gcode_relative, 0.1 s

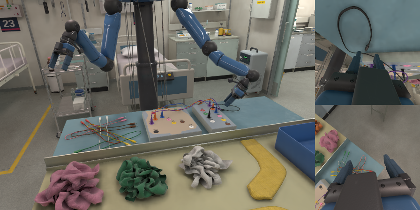R 431 -532 367, 45 -40 -80, -67 -74 0, 94. L 459 421 58, -24 -51 -82, 91 -42 0, 40. Base. Camera 1576 -230 630, -89 16 -42, 19 98 -3

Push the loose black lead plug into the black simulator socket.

G4 P0
